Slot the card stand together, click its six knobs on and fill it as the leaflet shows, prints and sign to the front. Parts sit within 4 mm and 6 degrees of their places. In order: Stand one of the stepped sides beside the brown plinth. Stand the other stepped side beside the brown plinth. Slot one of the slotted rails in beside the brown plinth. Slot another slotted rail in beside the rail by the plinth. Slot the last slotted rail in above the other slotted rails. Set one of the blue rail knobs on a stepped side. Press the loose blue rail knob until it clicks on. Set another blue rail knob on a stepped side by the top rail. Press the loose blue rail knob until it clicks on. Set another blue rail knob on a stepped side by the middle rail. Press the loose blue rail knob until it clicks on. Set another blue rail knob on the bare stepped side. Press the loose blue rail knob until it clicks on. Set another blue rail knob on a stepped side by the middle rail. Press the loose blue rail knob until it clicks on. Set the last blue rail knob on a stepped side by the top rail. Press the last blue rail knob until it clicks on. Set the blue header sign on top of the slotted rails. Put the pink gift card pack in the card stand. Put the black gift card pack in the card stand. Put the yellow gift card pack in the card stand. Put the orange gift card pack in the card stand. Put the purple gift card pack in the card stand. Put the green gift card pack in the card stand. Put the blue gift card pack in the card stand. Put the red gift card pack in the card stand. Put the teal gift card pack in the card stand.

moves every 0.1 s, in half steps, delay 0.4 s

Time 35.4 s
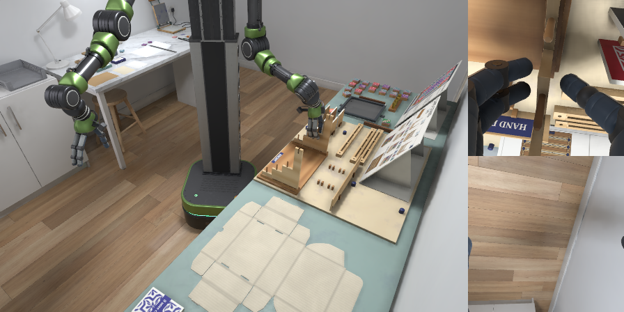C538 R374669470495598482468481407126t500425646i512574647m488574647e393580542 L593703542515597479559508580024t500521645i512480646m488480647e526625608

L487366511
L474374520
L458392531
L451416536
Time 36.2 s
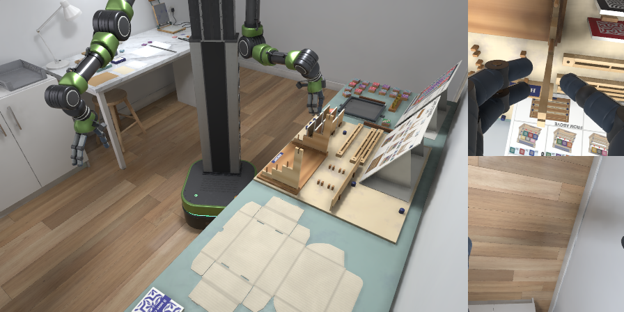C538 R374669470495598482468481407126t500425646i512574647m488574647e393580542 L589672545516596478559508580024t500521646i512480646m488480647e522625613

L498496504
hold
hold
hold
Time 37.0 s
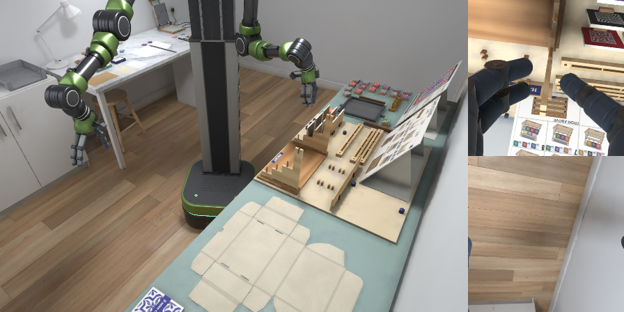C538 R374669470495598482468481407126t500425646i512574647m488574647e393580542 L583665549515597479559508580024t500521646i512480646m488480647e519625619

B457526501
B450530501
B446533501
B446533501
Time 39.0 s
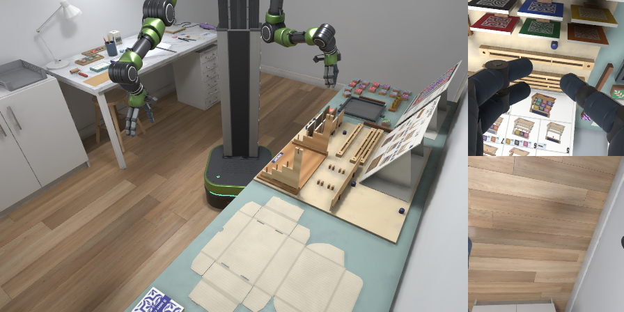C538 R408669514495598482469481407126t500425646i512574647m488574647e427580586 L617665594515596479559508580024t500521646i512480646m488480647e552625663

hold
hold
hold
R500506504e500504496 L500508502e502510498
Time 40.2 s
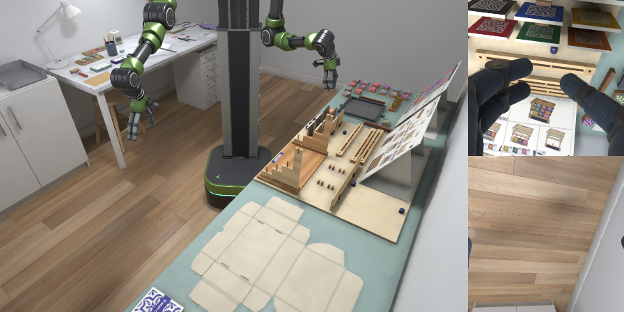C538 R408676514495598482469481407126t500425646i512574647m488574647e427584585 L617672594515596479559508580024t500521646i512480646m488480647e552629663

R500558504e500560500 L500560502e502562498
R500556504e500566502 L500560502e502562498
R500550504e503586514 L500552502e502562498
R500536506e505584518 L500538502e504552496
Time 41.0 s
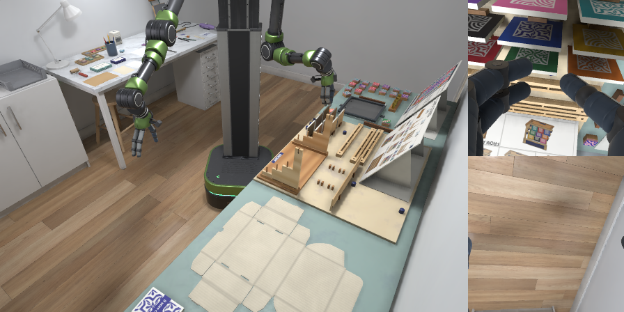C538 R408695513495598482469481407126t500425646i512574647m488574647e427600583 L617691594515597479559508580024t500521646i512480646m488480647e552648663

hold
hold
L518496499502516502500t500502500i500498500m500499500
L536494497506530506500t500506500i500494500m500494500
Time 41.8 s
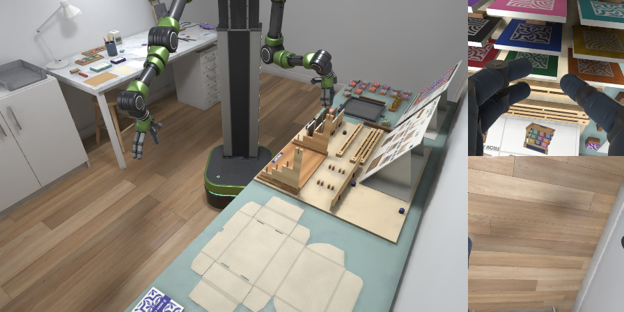C538 R408697514495598482469481407126t500425646i512574647m488574647e427607585 L618692593514597479562508578025t500522646i512480646m488479647e552652663

L558518493512550505500
L556520492512550503500
L553520490512550503500
L549522486512550501500
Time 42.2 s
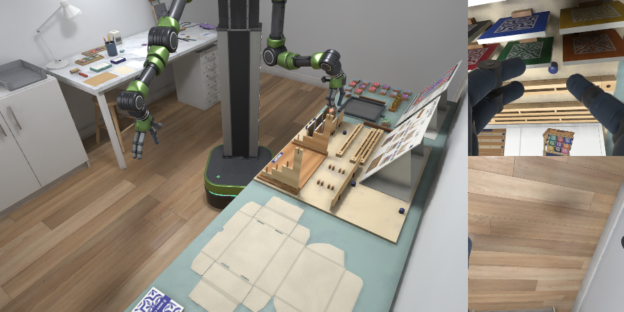C538 R408697513495598482469481407126t500425646i512574647m488574647e427607585 L627693592505598482579507561035t500527646i512475646m488474647e555653657

L543522481512550501500
L536522475512550499500
L530522470514548499500
L523520464514548497500
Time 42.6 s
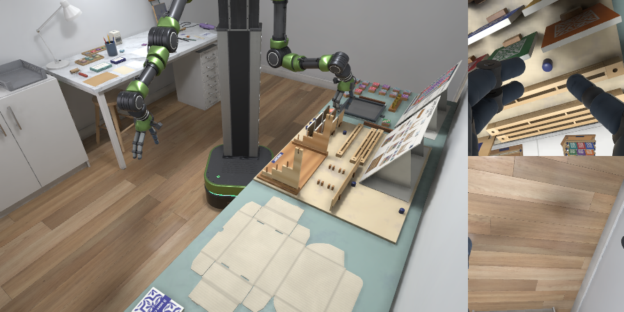C538 R408697513495598482469481407126t500425646i512574647m488574647e427607585 L635697591498599489592506538036t500527646i512474646m488474647e559653652

L517522459514550497500
L510522455512550497500
L506522451512550495500
L502522448512550495500
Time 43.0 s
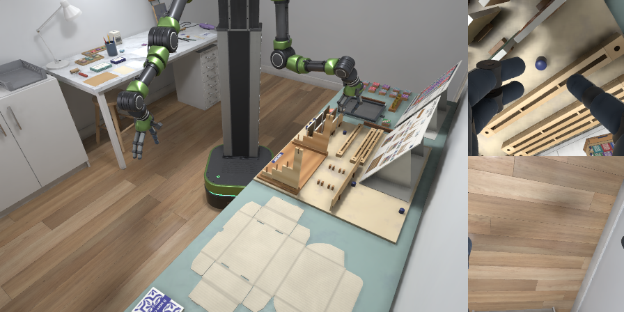C538 R408697513495598482469481407126t500425646i512574647m488574647e427607585 L641700587496600497599504512036t500527646i512474646m488474647e564653647

L498524444512550495500
L496524444511548493500
L495528442509548493500
L496532444509548491500
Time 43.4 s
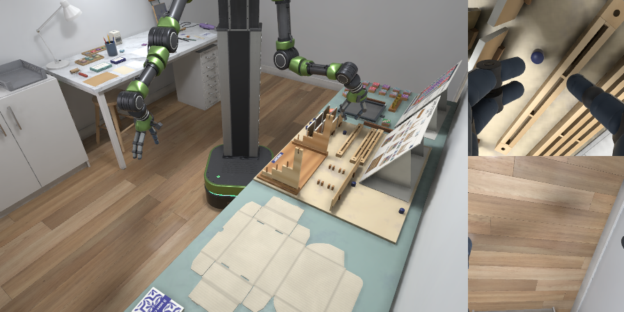C538 R408697513495598482469481407126t500425646i512574647m488574647e427607585 L643704579498600505599503485036t500527646i512474646m488474647e567652643

L496536450507544493500
L495538458506538494500
L498528472504526496500
hold
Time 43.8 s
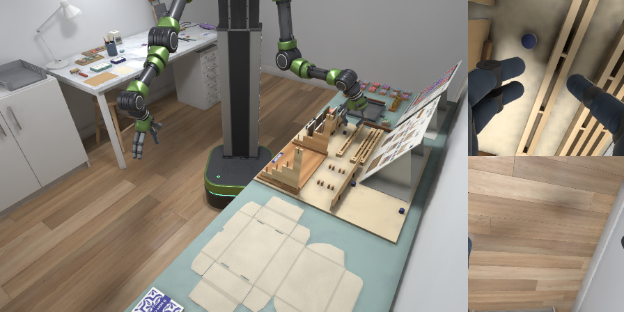C538 R408697513495598482469481407126t500425646i512574647m488574647e427607585 L642708570504599512592501460036t500527646i512474646m488474647e570651639

hold
hold
hold
L496516502
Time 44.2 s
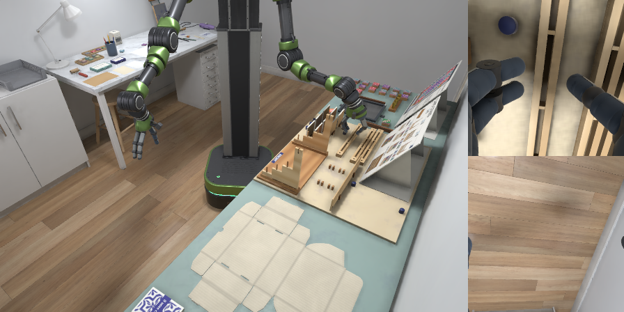C538 R408697513495598482469481407126t500425646i512574647m488574647e427607585 L642714564509598515582501443036t500527646i512474646m488474647e571651636

L496532502
L496544502
L498546502
L500538502
L500530502
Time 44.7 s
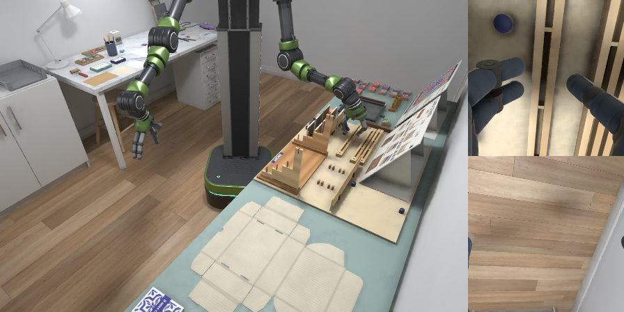C538 R408697513495598482469481407126t500425646i512574647m488574647e427607585 L642714564510598514581500442036t500527646i512474646m488474647e571651635

hold
hold
hold
hold
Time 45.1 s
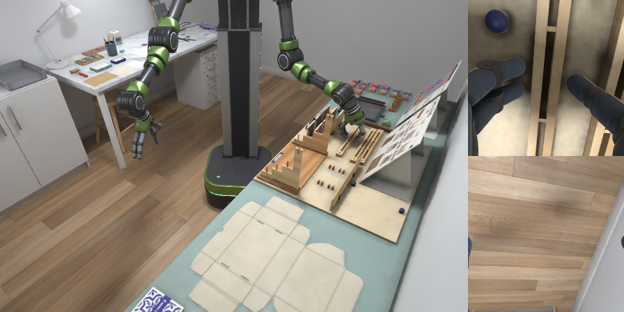C538 R408697513495598482469481407126t500425646i512574647m488574647e427607585 L641722564510598515581501442036t500527646i512474646m488474647e572650635

Lt500495500i500504500m500505500
Lt500494500i500505500
Lt500494500
Lt500494500i500505500m500506500
L500502502t500499499i500505500m500506499
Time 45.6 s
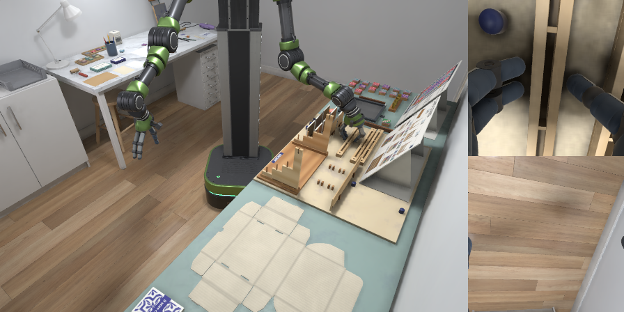C538 R408697513495598482469481407126t500425646i512574647m488574647e427607585 L641724564510598514581500442036t500527646i512474646m488474647e572650634

Li500505500
Li500499500m500507500
Li500499500m500506500
Lt500501500m500506500
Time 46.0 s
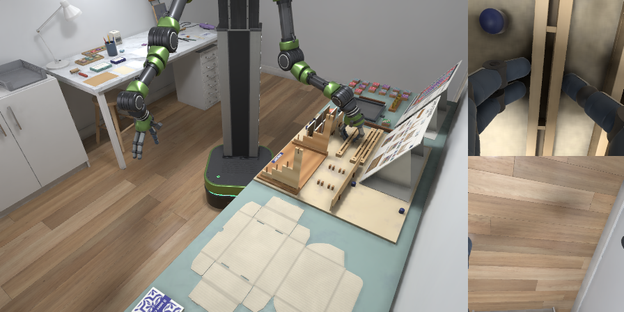C538 R408697513495598482469481407126t500425646i512574647m488574647e427607585 L641724564510598514581501442026t500521646i512479646m488475647e572650634

Lm500507499
hold
L502502500498500498500m500507499
Lm500507499
Lm500507499
Lm500507499
Lm500507499
Lt500495499i500505499m500506498
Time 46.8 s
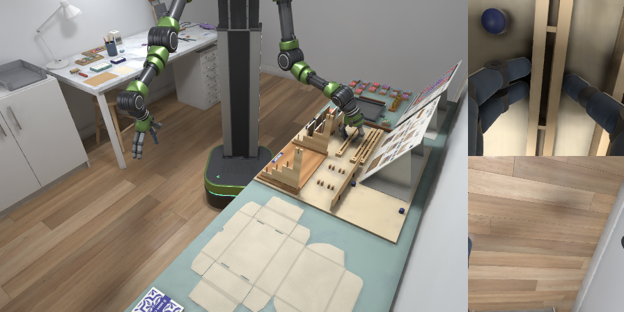C538 R408697514495598482469481407126t500425646i512574647m488574647e427607585 L641723564509599514581501442026t500522645i512479647m488479647e572650635

Lt500485495i500513496m500514495
Lt500477489i500520492m500521491
Lt500476489i500520492m500522491
L500496502i500520492m500523491
L500470502i500521492
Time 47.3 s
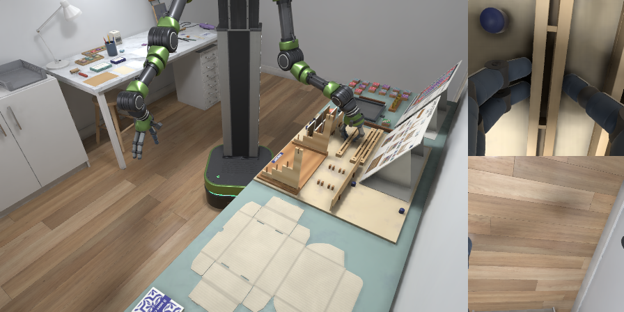C538 R408697514495598482469481407126t500425646i512574647m488574647e427607585 L641723564510599514581500442023t500521645i512481647m488481647e572650635

L500436502t500480492i500519493m500521492
L500398502t500485495i500515495m500517494
L498370504
L496354502t500482493i500516494m500518493
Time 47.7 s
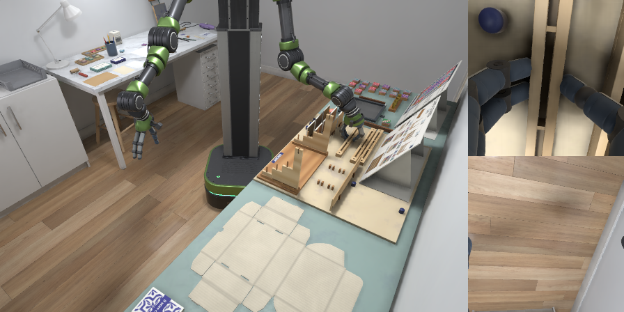C538 R408697513495598482469481407126t500425646i512574647m488574647e427607585 L641723564510599514581500442020t500518644i512482646m488482647e572650635

L494348502t500479491i500518493m500520492
L492346501t500476489i500520492m500522491
L490346501
L486344501t500477489
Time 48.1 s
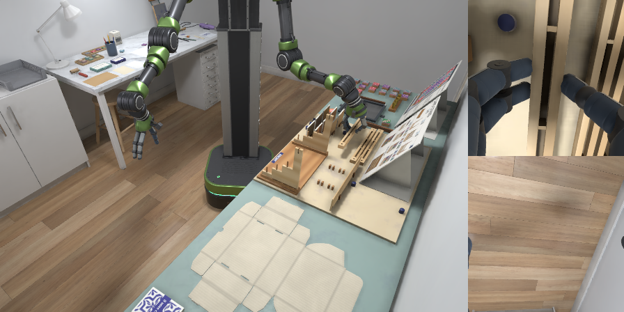C538 R408697513495598482469481407126t500425646i512574647m488574647e427607585 L641708564510599513581499442020t500520644i512482646m488482647e571651636

L482346501
L474346502500496502500
L464354501498494504500
L436386497500498502500
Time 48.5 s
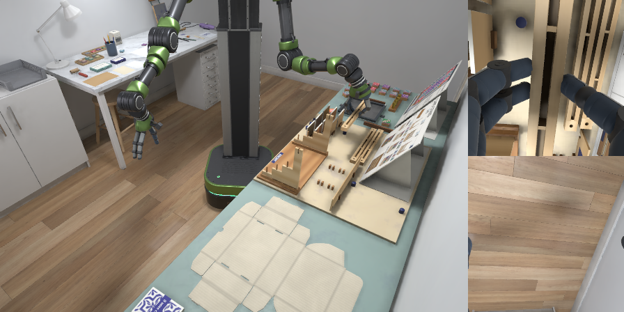C538 R408697513495598482469481407126t500425646i512574647m488574647e427607585 L640685563511599513581499442020t500519644i512482646m488482647e571651635

L407426493504502502500
L383478489
L368518484504502502500
L364546479
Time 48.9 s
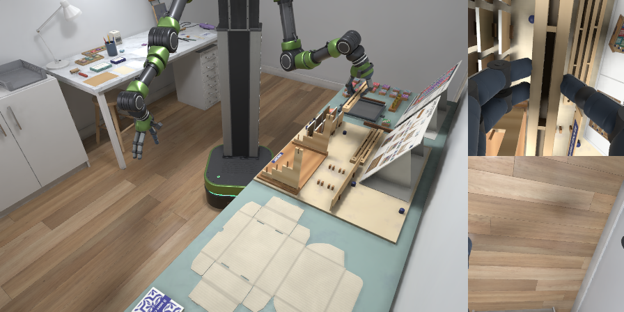C538 R408697513495598482469481407126t500425646i512574647m488574647e427607585 L636661563510599512582499443020t500519644i512482646m488482647e574649630

L364560475502500502500
L367564468502500504500
L368566460
L372566452
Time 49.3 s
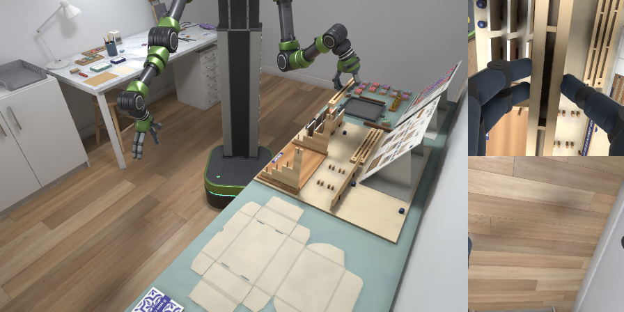C538 R408697513495598482469481407126t500425646i512574647m488574647e427607585 L618658561510598514581500442020t500519644i512482646m488482647e570649629

L375566444
L379564437500500502500
L382564431500500504500
L386564425
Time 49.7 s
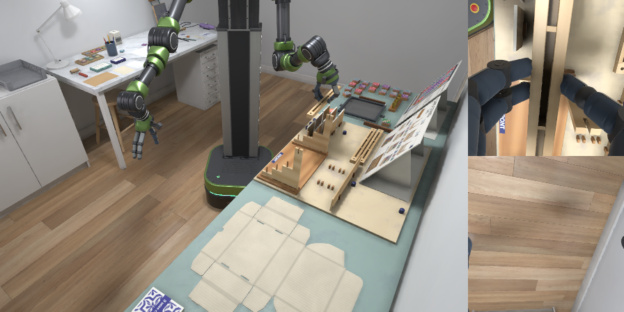C538 R408697513495598482469481407126t500425646i512574647m488574647e427608585 L597668556509598516581502442020t500519644i512482646m488482647e563651633

L389564419500500504500
L393564416
L401568416
L416578424500500502500
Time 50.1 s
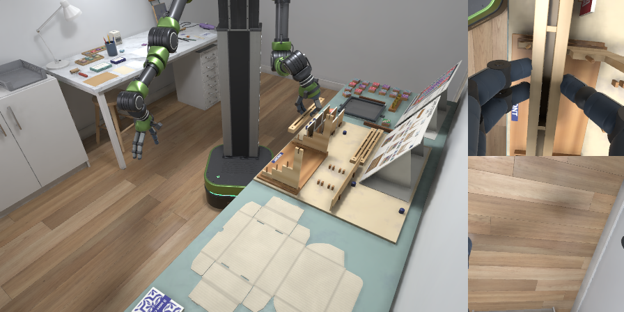C538 R408697513495598482469481407126t500425646i512574647m488574647e427607585 L578678545508598516581503442020t500519644i512482646m488482647e559650630

L433584439
L457582461
L476572480
L491548493
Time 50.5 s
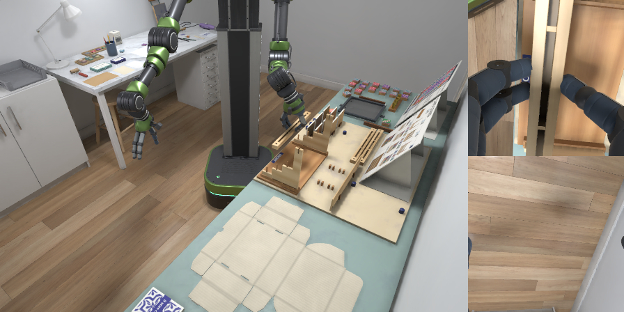C538 R408697513495598482469481407126t500425646i512574647m488574647e427608585 L562689532507598517581504442020t500519644i512482646m488482647e555647619

hold
L500508500
Lt500478490i500521491
hold
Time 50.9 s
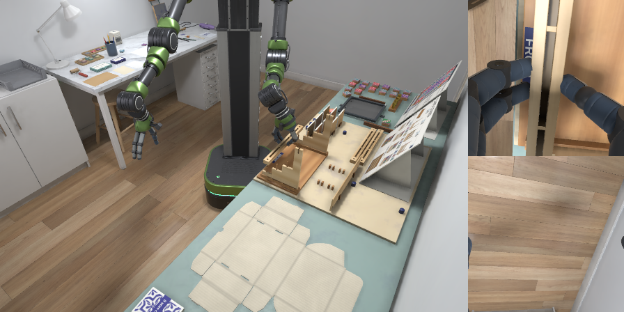C538 R408697513495598482469481407126t500425646i512574647m488574647e427608585 L554702525507598518582505442020t500519644i512482646m488482647e552643612

hold
hold
hold
hold
hold
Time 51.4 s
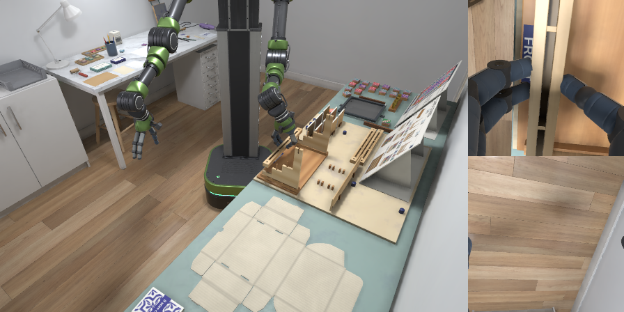C538 R408697513495598482469481407126t500425646i512574647m488574647e427608585 L554704525506598517581505442020t500519644i512482646m488482647e551643611

L502498502
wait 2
L502504502
L502510502500500502500
L502514502
L502512502
L502510502
L500508502
L500506502
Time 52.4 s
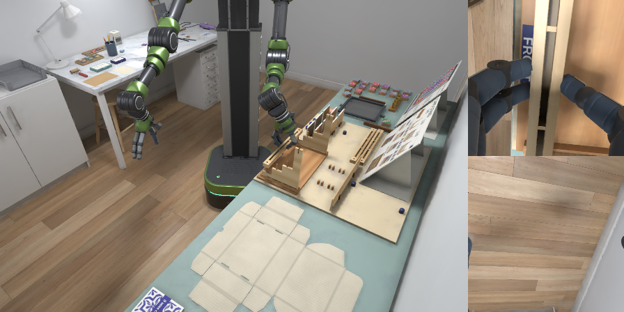C538 R408697513495598482469481407126t500425646i512574647m488574647e427608585 L554705525506598517581505442020t500519644i512482646m488482647e552643611

L500506502
hold
hold
hold
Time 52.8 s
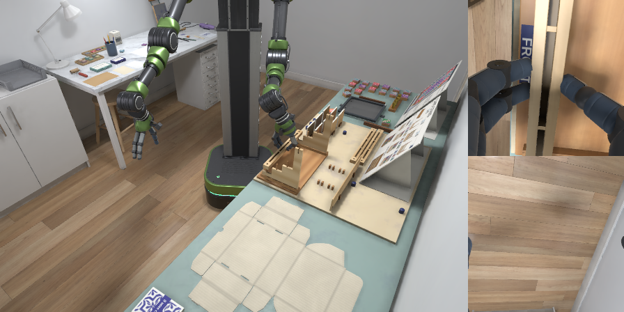C538 R408697513495598482469481407126t500425646i512574647m488574647e427608585 L555707525505598517581506442020t500519644i512482646m488482647e552643611

hold
L500508502
L500518502
L500526502
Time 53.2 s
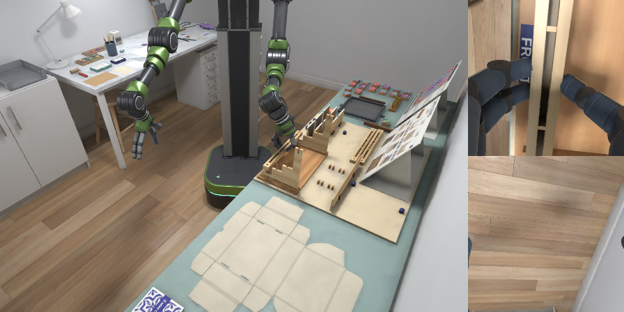C538 R408697513495598482469481407126t500425646i512574647m488574647e427608585 L555708525505598517581506442020t500519644i512482646m488482647e552643611

L502526502
L502522502
L502514502
L500508502
L500502502498500500500
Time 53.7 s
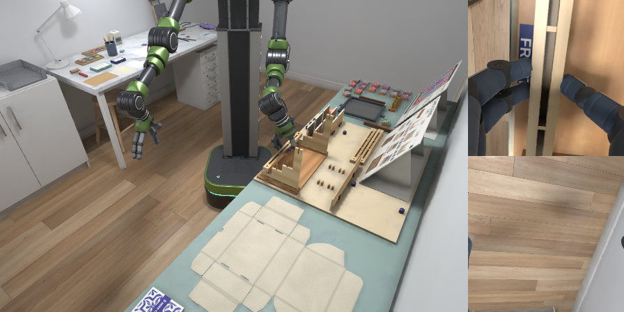C538 R408697513495598482469481407126t500425646i512574647m488574647e427608585 L554710525505598517581506442020t500519644i512482646m488482647e552643611

L500500502
hold
hold
Lt500489496i500511496m500511496
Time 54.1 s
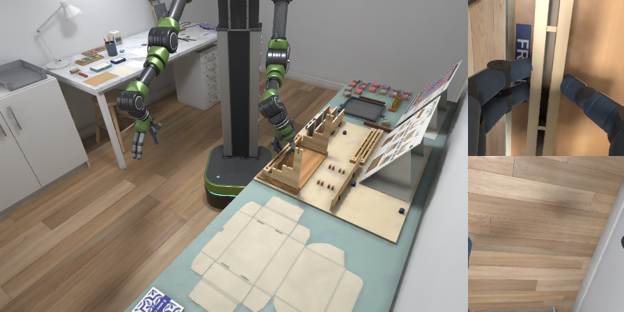C538 R408697513495598482469481407126t500425646i512574647m488574647e427608585 L555713525505598517581506442020t500519644i512482646m488482647e551643610

Lt500501500i500501500m500501500
Lt500501500i500499500m500499500
Lt500502500i500497500m500497500
Lt500503500i500496500m500496500
Lt500506501i500493500m500492500
Lt500507501
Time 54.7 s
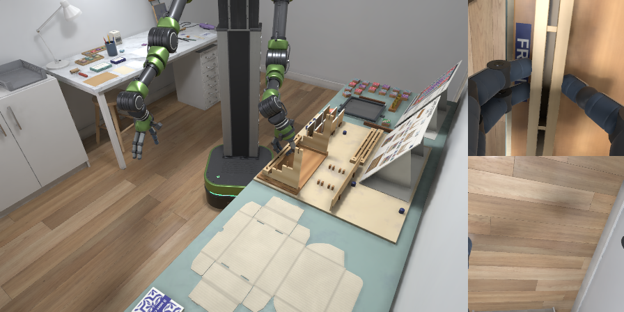C538 R408697513495598482469481407126t500425646i512574647m488574647e427608585 L554713525506598517581505442022t500521644i512481647m488481647e551643610

Lt500504501
Lm500498500
hold
L502482502
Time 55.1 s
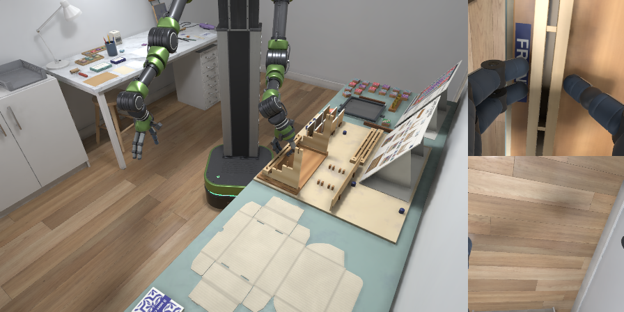C538 R408697513495598482469481407126t500425646i512574647m488574647e427608585 L555714525505598517581505442032t500525645i512476647m488476647e552643610

L504454502
L514420497
L533394489
L561394479
L592416469
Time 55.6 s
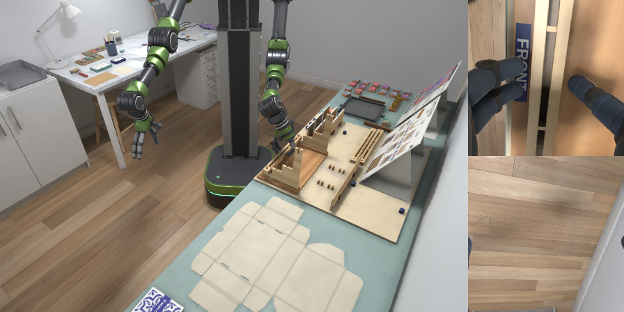C538 R408697513495598482469481407126t500425646i512574647m488574647e427608585 L555713525505598517581505442038t500528645i512473647m488473647e552643610

L619446460500500498500
L635472459
L646490464
L648498472
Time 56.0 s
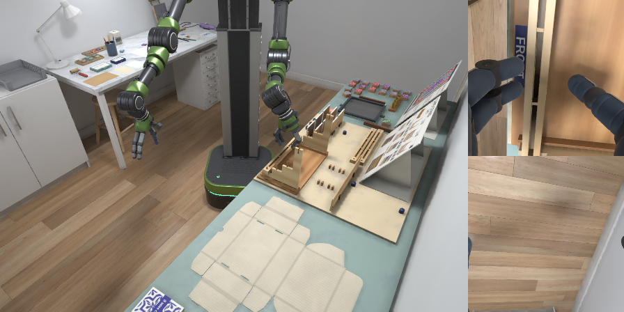C538 R408697513495598482469481407126t500425646i512574647m488574647e427608585 L559699523505599516581505442038t500528645i512473647m488473647e553643611

L651500484498500496500
L652502496
L651502512
L649502526498500496500
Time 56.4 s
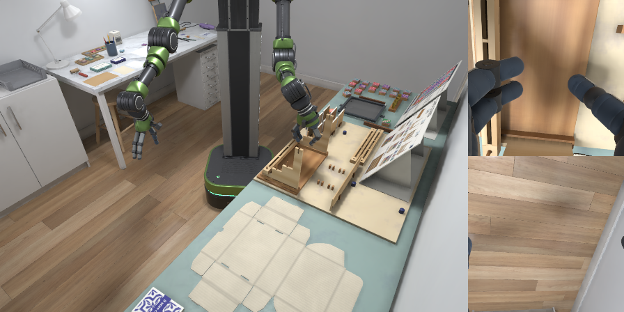C538 R408697513495598482469481407126t500425646i512574647m488574647e427608585 L578693517506598517581505442038t500528645i512473647m488473647e559640605

L646502543
L641502557
L634502572498500496500
L625502586
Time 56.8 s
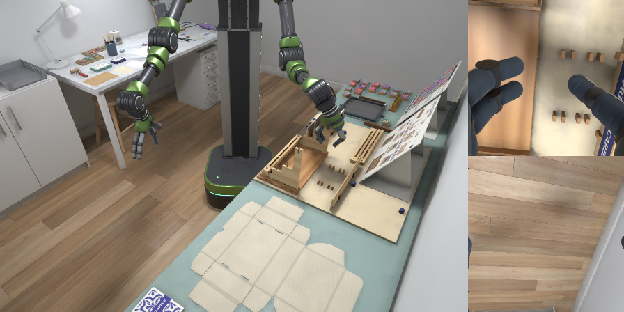C538 R408697513495598482469481407126t500425646i512574647m488574647e427608586 L602694515507598516582504442038t500528645i512473647m488473647e568637602

L618504597
L611504606
L603512610
L593530611500502496500
